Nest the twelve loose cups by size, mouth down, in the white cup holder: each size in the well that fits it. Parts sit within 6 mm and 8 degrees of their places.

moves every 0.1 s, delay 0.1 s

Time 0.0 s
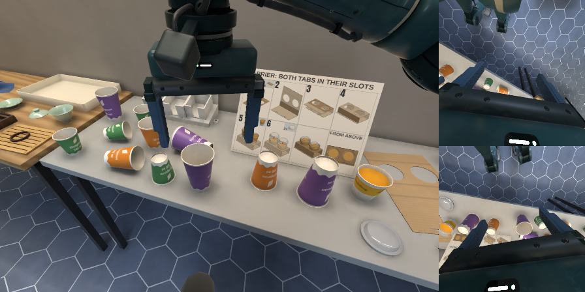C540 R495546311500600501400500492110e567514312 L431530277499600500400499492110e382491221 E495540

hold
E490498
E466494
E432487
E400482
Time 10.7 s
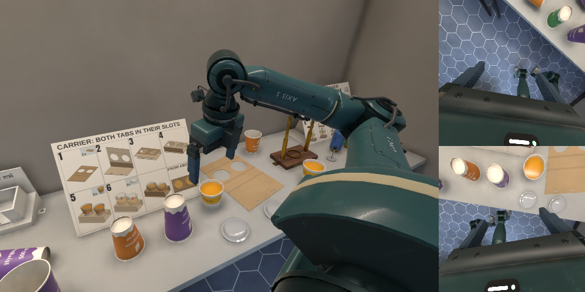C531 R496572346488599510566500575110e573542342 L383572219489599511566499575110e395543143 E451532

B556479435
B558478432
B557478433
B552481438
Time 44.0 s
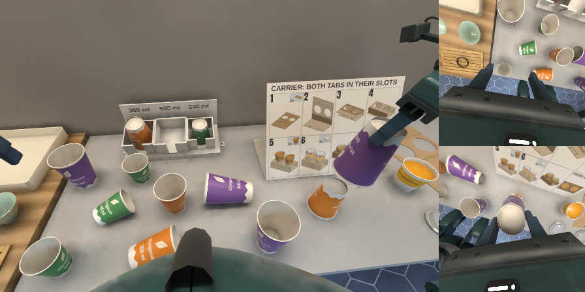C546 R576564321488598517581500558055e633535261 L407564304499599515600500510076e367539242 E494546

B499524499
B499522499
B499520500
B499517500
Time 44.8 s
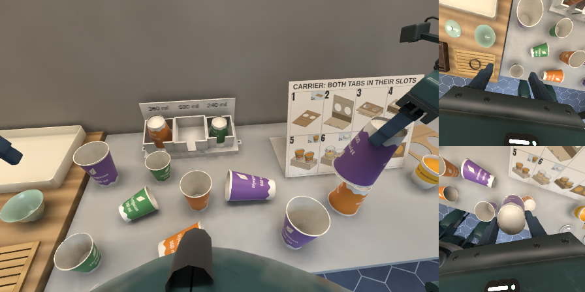C546 R575564321488598517581500558055e632535261 L407564304499599515600500510076e366539242 E494546

hold
hold
hold
hold
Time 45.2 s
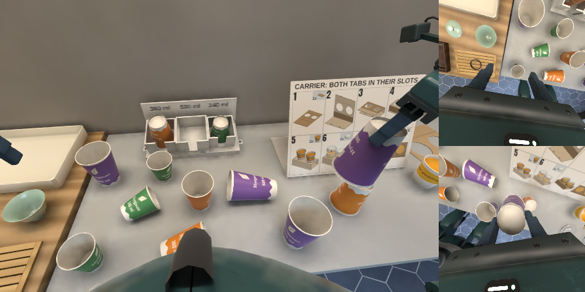C546 R575564321488598517581500558055e631535261 L407564304499599515600500510076e365539242 E494546

hold
E503501
E514507
E524512
E524512
hold
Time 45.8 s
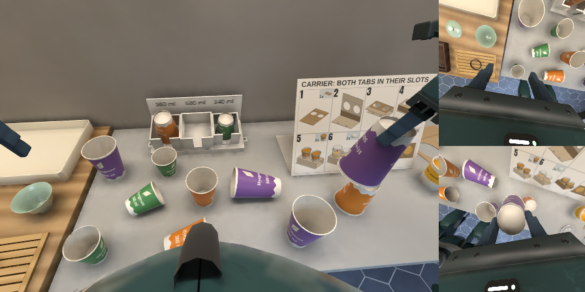C547 R579563318488598518584500555055e633534255 L410563309499599515600500505076e366538248 E497547

hold
hold
hold
hold
hold
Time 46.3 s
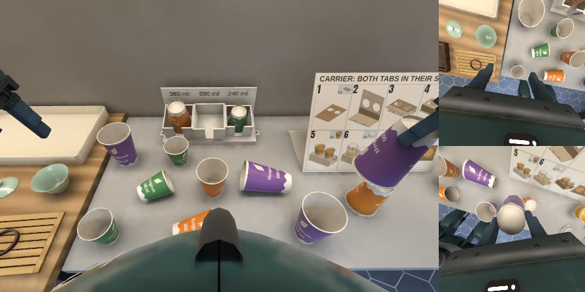C549 R584563314489598518587500550055e634534248 L415563314500599515600500500076e367538255 E500549

R498499501
R490494506501502500500
R481489513502504500500
R469489520502505500500
R460493526503506501500
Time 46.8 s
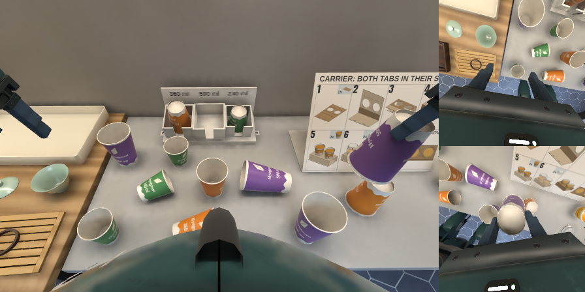C549 R580560317490598520588500547055e633533253 L415563314500599515600500500076e367538256 E500549

R454496529503507501500
R453499530503507501500
R453501530504507501500e473493546
R453503530504507502500e470492542
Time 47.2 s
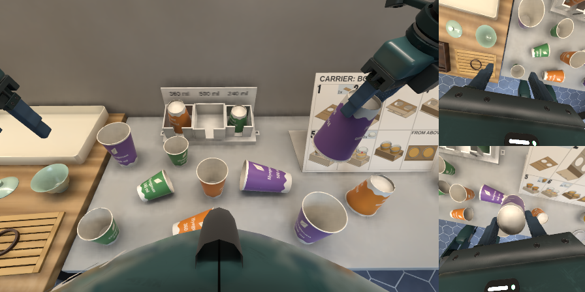C549 R561558329491597524592499539055e624531275 L415563314500599515600500500076e367538256 E500549

R453503531504507501500
R453505531503507501500
R454506531503506501500
R454507531504506501500
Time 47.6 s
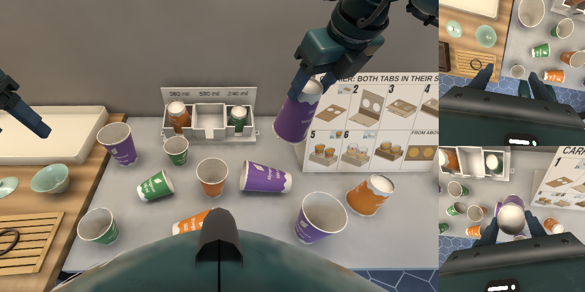C549 R539560343493595530596498528055e606528296 L415563314500599515600500500076e367538255 E500549

R454508531504507501500
R454510531504507501500
R455512531503507502500
R456513531503507502500
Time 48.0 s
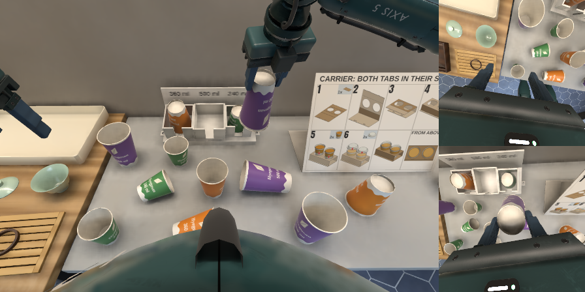C549 R522563355495594535598498519055e592528305 L415563314500599515600500500076e367538256 E500549

R457515531504507501500
R458519531504507501500
R461523530504507501500
R466525528503506501500
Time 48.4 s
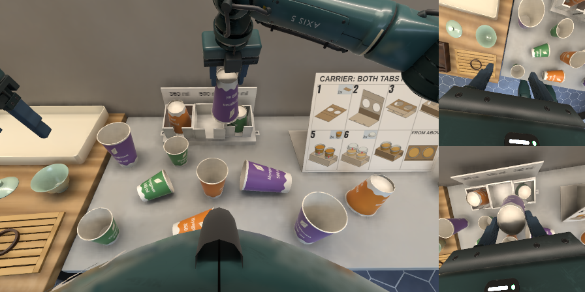C549 R501571369498592539600499507055e566531313 L415563314500599515600500500076e367538256 E500549

R477525522503505501500
R488522515502504501500
R496515509
R499508504501501500500
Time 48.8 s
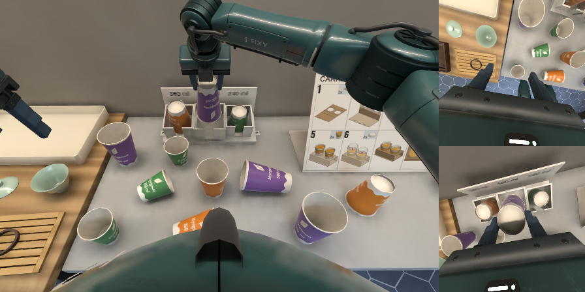C549 R492580377500591542600500500055e556535314 L415563314500599515600500500076e367538255 E500549

hold
hold
hold
hold
hold
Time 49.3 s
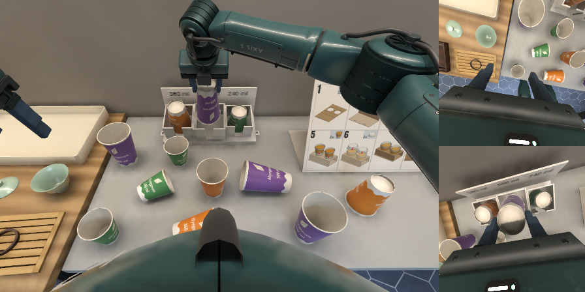C549 R492582378500590543600500500055e556535314 L415563314500599515600500500076e367538255 E500549

R501509504
R502519508
R502526509
R500526508501500501500
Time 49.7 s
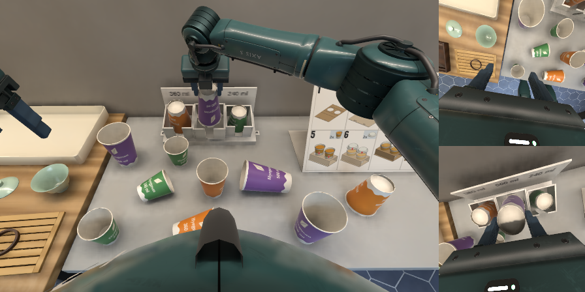C549 R493587380500590543600500500055e555537314 L415563314500599515600500500076e367538255 E500549

R500524507
R500520506
R500517505
R500514504
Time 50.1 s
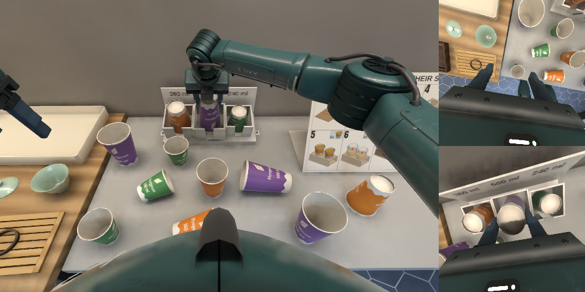C549 R493597383500590544600500500055e553544314 L415563314500599515600500500076e367538255 E500549

R500509502
R500503501500500500524 L502500500500501500515
L511501502500505500500
R500501501 L522503505500510499500
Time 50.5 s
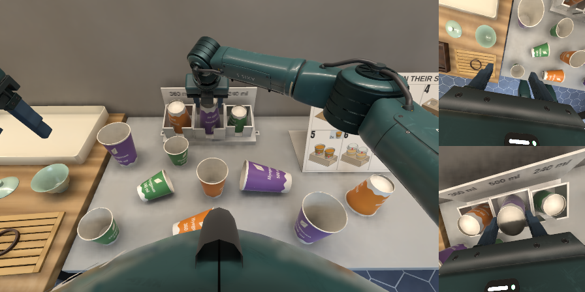C549 R493599384500590544600500500061e552545314 L415563314500599515600500498081e367538256 E500549

L533507507501514499500
R500497499 L540511508501517499500
R500486496 L544514508501519499500
R503475493 L546516509501519499500
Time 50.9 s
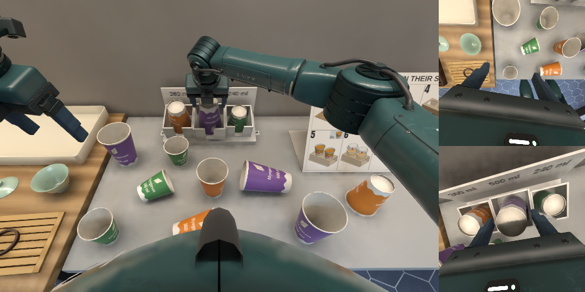C549 R493599383500590544600500500079e552545314 L430566317505599515597499477091e371541266 E500549

R519473486 L547516509501519499500
R536477479499500500500 L547516509501519499500
R547483476498500500500 L547517508501518499500
R550486475497500500500 L546517508501518498500
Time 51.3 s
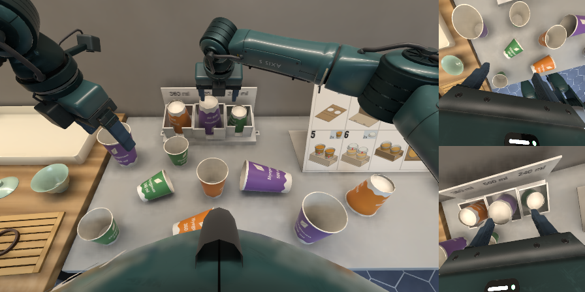C549 R502588377499590543600501500079e564539314 L450573320510598514587498450091e380546282 E500549

R551488475497500499500 L546518508501519498500
R551489474497500499500e552492482 L546518508501519499500
R552489475e551491478 L546518508502519499500
R552490475497500500500 L545517508502519499500
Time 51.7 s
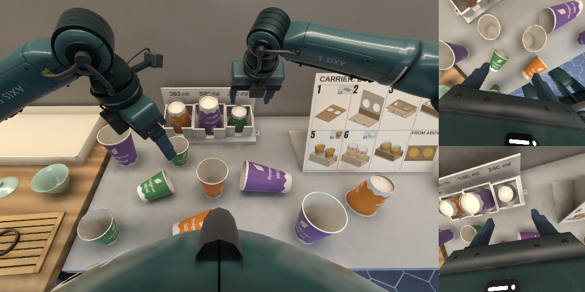C549 R524583366500591541600500500079e587537308 L470581324516598512570497428091e392552294 E500549

R552491475 L545518508501518498500
R552490475497500500500 L545518508501518498500
R552490474 L546519508501519499500
R551490475497500499500 L545518508501519499500
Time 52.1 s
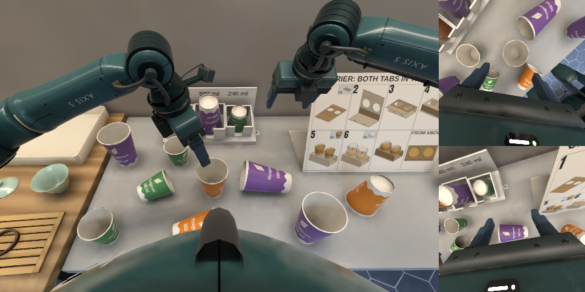C549 R545579355499593538600501500079e607535296 L489589327520598508547498412091e407557303 E500549

R551491475497500499500 L545518508501519498500
R551490475497500500500 L545519508501518498500
R551490475 L545520507501518498500
R551491475498500500500 L544520507502519498500
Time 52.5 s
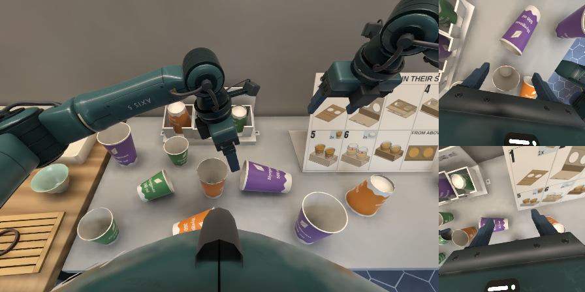C549 R570574343499594535600501500079e625534274 L511598330524597502518498402091e427560309 E500549

R551491476497500499500 L541519507502519498500
R551490476497501499500 L538519506501518499500
R549491476498501500500 L530516505501514499500
R547492477498500500500 L521513503501510499500
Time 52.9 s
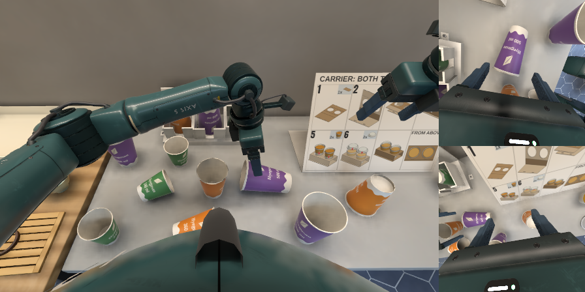C549 R589570334500595532600500500079e631535259 L526605333525597498494499400091e440561310 E500549

R539493481498500500500 L511508502501506499500
R530494486498500500500 L505504501500503499500
R517497493
R506499498
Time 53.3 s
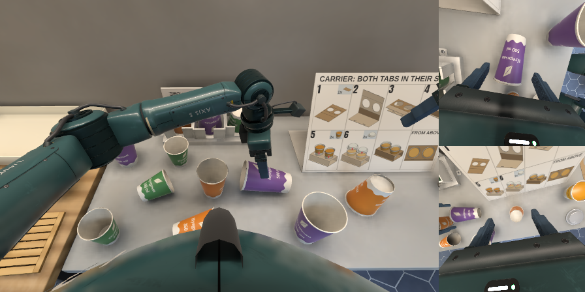C549 R604567326500595530600501500079e634535245 L530608333526597496486500401091e446562310 E500549

R500500500
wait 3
L500500501
hold
hold
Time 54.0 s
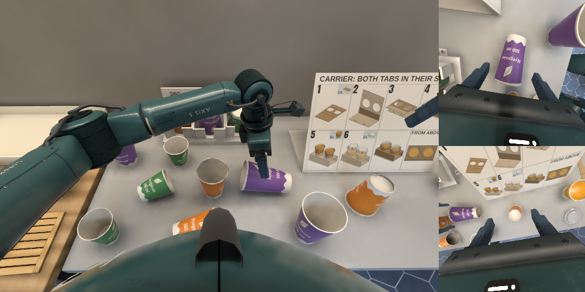C549 R605567326500596529600500500079e634535244 L530608333526597496486500401091e446562310 E500549

hold
L503510499500500500497
L507520499500500500509
L508528498500500500497
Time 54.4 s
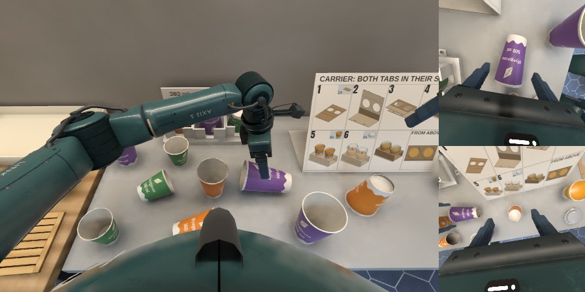C549 R605567326500596529600500500079e634535244 L531612333526597496486500401088e447564310 E500549

L508530499
L508531499500500500497
L508528499
L506523499501500500497
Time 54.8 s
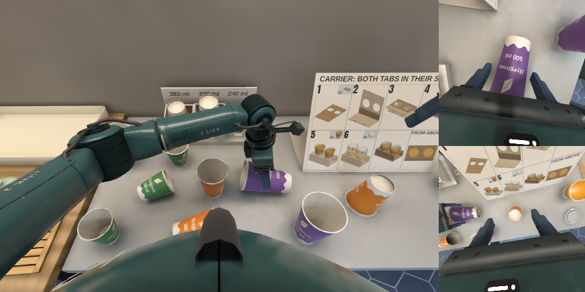C549 R605567326500596529600500500079e634535244 L534624333526597496486500401083e450568308 E500549

L505518499
L504515500500500500497
L504513500
L502508500500500500497
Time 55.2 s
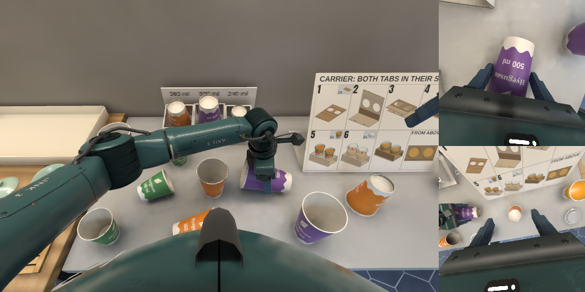C549 R605567326500596529600500500079e634535244 L537631333526597496486500401077e453571306 E500549

hold
L500500500500500500497
hold
hold
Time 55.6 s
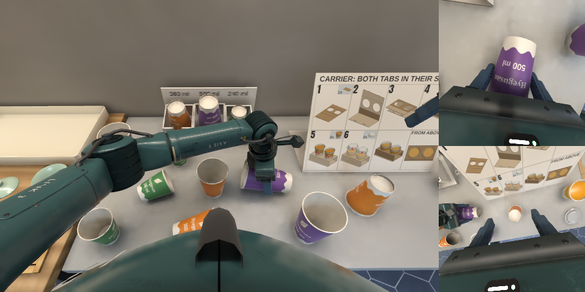C549 R605567326500596529600500500079e634535244 L537633332525597496486500401072e454571305 E500549

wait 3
L500500500500500500497
L500500500500500500496
L500500500500500500509
L500500500500500500497
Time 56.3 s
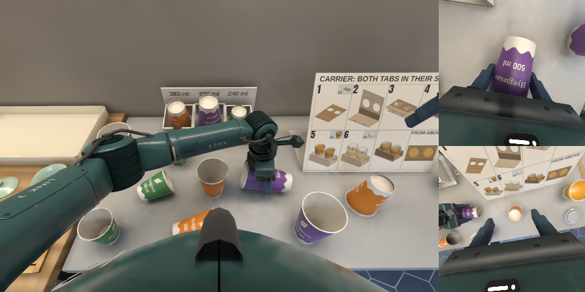C549 R605567326500596529600500500079e634535244 L537633332525597496486500401069e454571305 E500549

hold
hold
L500500500500500500509
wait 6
L500500500500500500497
L500500500500500500496
L500500500500500500509
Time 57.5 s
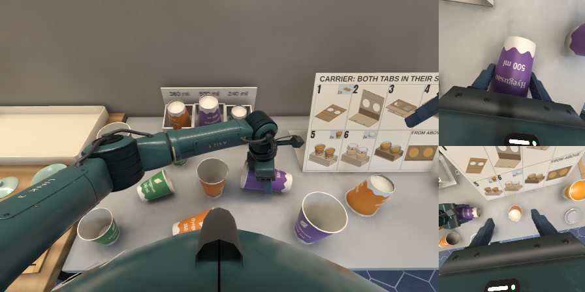C549 R605567326500596529600500500079e634535244 L537633332525597496486500401069e454571305 E500549

L500500500500500500497
L500500500500500500496
L500500500500500500509
L500500500500500500497
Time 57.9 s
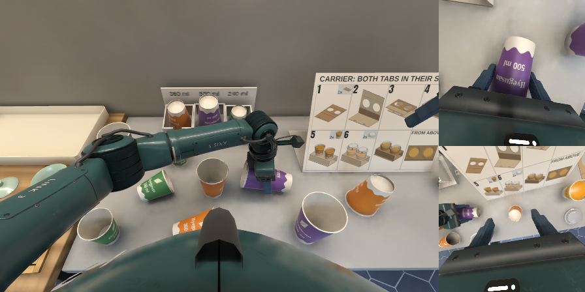C549 R605567326500596529600500500079e634535244 L537633332525597496486500401067e454571305 E500549

hold
hold
R495497501501497504497 L500496500500500500496
R489495502501495508496 L500492500500500500509
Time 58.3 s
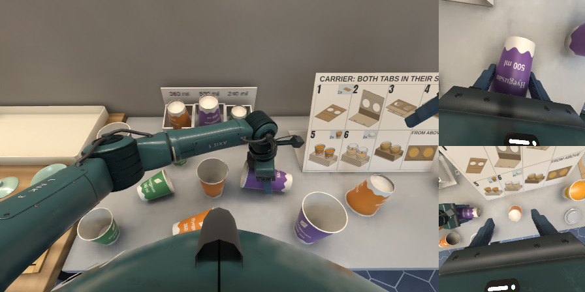C549 R604567326499596529600501500079e634535244 L537633332525597496486500401065e454571305 E500549

R483494504501492512500 L499484499499499499497
R478495505501490514500 L497477499497498498496
R475496505502490516500 L495469498493496495509
R473497506502490516500 L494464497488494493497
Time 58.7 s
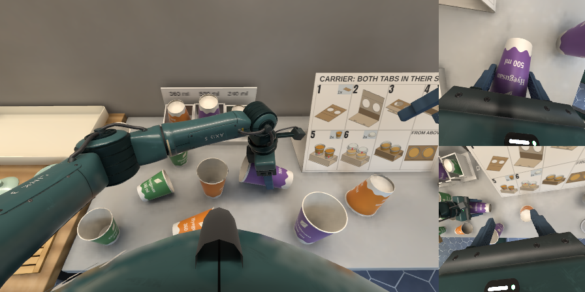C549 R595565328475592530597522514075e634535244 L536623332529595493489496401064e451569307 E500549

R471498506501490516500 L492462496486493492500
R470498506501490516500 L491460496486493491500
R470498506502490516500 L490459496486493491496
R470498506502490516500 L490458496486493491509
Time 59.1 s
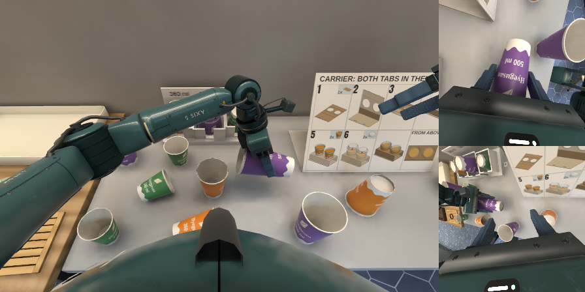C549 R584564331453584527588540527075e634535246 L533608331541589480497479402063e445567308 E500549

R470498506502490516500 L490459497486493492497
R470498505501490516500 L490459497486493492509
R470498505501490516500e497500513 L490459497485493491500e492498501
R470498505502490516500 L489459497485493491500e487502498
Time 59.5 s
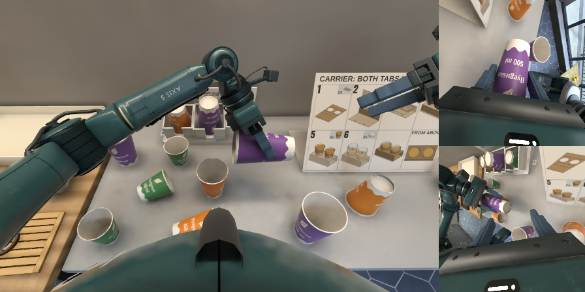C549 R571564333432570520571558540075e633537251 L528590329554578467504459409062e438565309 E500549

R471498505502490516500 L490462497486493491500
R471499504501490516500 L491466498487493491500
R472498504502490516500e495503519 L494472499489495493500
R473498504502490516500e493505520 L495480499491496495500
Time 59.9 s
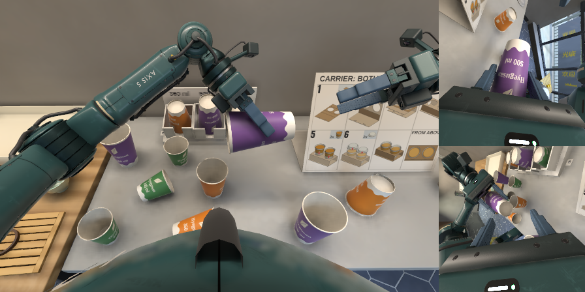C549 R559563335415552510549571551075e631538258 L524575328567562460506441419062e432566308 E500549

R474498503502490516500 L497488499495498497500
R475499502501490515500 L499495500498499498500
R479498501502490515500 L500498500
R482498500502490515500
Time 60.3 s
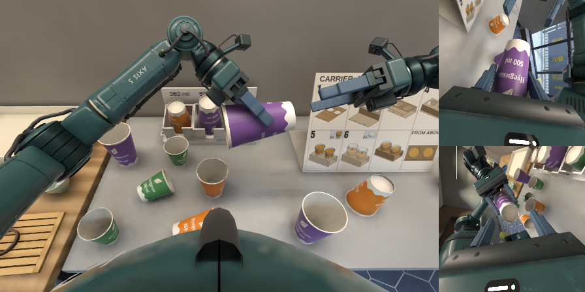C549 R548562336405531497524578558075e628542267 L523570328571557458506436424062e431566308 E500549

R486498500501492513500
R489499500501495510500
R493500499501497505500
R497500499500498502500
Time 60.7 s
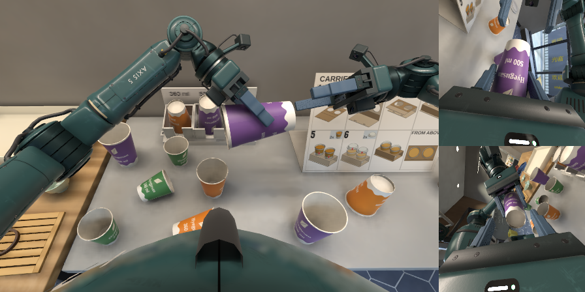C549 R542562336402515488504579561075e624547273 L523570328571557458506436424062e431566307 E500549

hold
hold
R498506496500505504497 L500500500500500500509
R496511492500510508496
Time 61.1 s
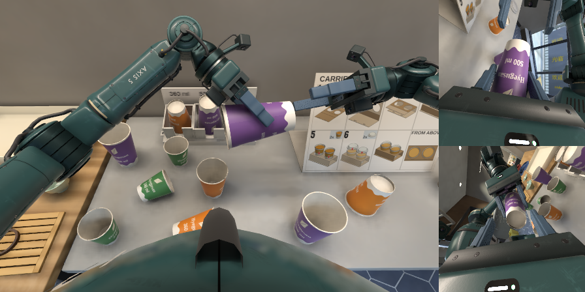C549 R541563336401512489502579561075e625548273 L523570328571557458506436424062e431566307 E500549

R494513490500512510509
R491511490500511510497
R486508493500507506500
R483504496
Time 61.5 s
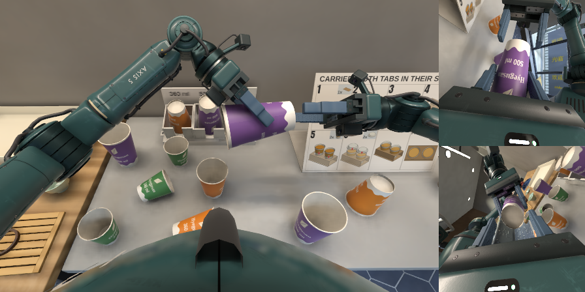C549 R538567332400500503501579561068e627551266 L523570328571557458506436424062e430566308 E500549

R483502498500500501497
R485502498
R492501498500500500497
R497500499
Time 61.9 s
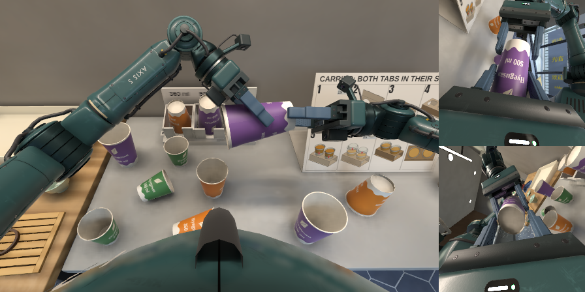C549 R531568331400498503501579561062e626553267 L523570328571557458506436424062e430566308 E500549

R500500500500500499497
hold
R500500500500500500497
L500500500500500500509
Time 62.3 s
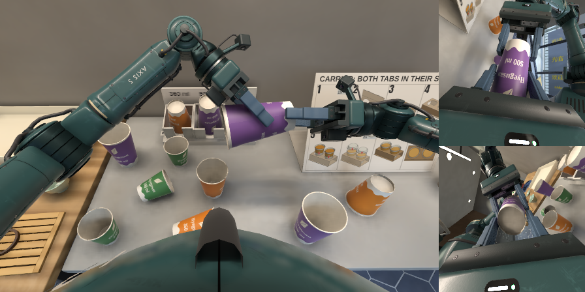C549 R531568331400499503502579561056e626553267 L523570328571557458506436424062e430566308 E500549

hold
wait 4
R500501500500500500497 L500500500500500500530
R499501500500500500496
hold
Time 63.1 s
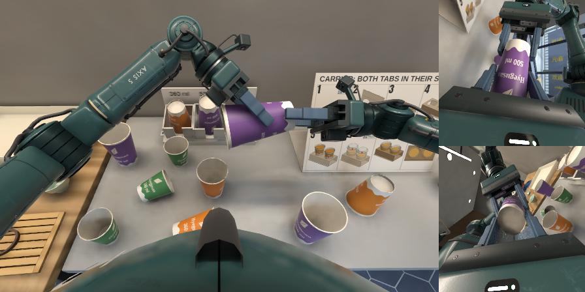C549 R531568331400499504501579561054e626553267 L523570328571557458506436424065e430566308 E500549

hold
hold
R500500500500500500496 L498499501
R500500500500500500509 L490492506
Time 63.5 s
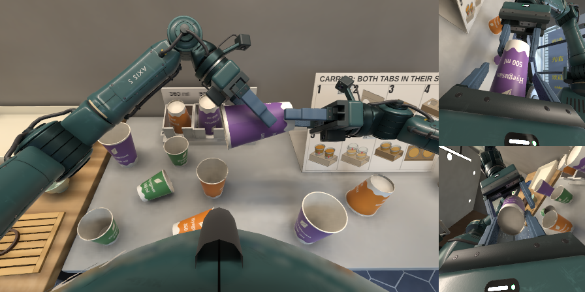C549 R531569331400499504501579561053e626553267 L523570328571557458506436424092e430566308 E500549

R501499500 L480485510500500500497
R507498503500501499500 L468485509500499501509
R513496507500502496500 L460492504501498503500
R506495513500504490500 L456505495502495507500
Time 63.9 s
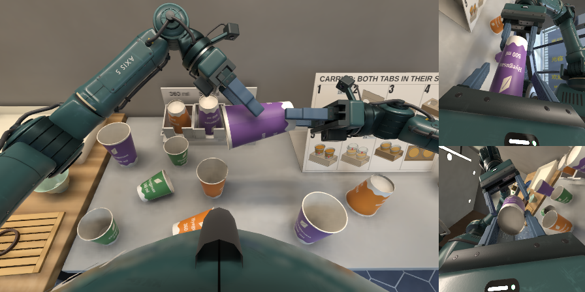C549 R533568332400500504503579561053e627552266 L513565332570558459508436423089e422563307 E500549

R494494518500506485496 L455516486503492511500
R484493520500507483509e496482515 L455522482503490514500
R480493520500507483500e494477519 L455524481503490514497
R479494520500507482497e491476522 L455525480503490514500
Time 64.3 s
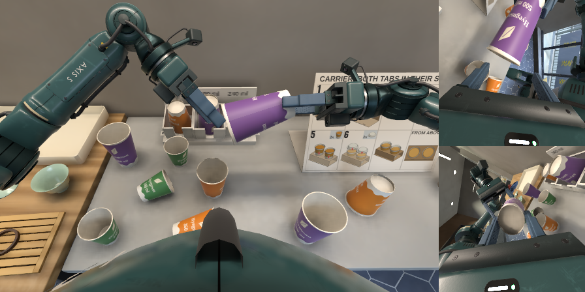C549 R531566338402518512521577560052e626547270 L496570327565569468524441423091e408564301 E500549

R478495520500508482500e489474523 L455525480503490514500
R478495519500508482500 L455525480504490515500
R478495519500508482509 L456525480504490515500
R478495520500508482500 L456525480503490514500
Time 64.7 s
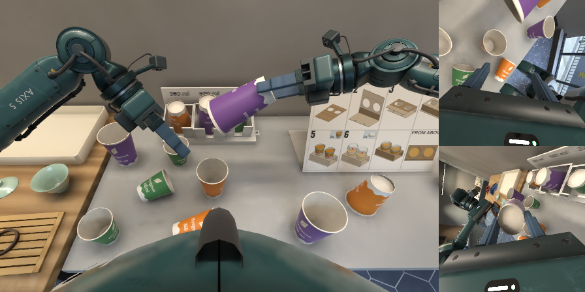C549 R522563347412542522546568557052e621536280 L477581318554582482547453425088e391563288 E500549

R478496519500508482500 L455525480503490514500
R479497519500508482500 L455525480503490514505
R479497518500508482500 L455525480503490514500
R479497518500508483500 L456526480504490514497
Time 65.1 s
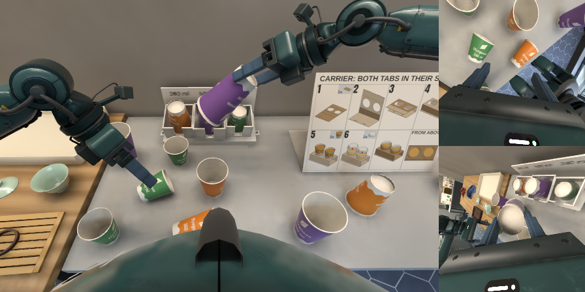C549 R512561355429563531568553551052e610519291 L458591310538592493566468432093e377559273 E500549

R479497518500508483500 L456526480504490514500
R479498519500508482496e448466515 L457525480503489514500
R478498519500507482509e444470513 L460524481503490514500
R479500518501507482500e444478511 L469521486503492512500
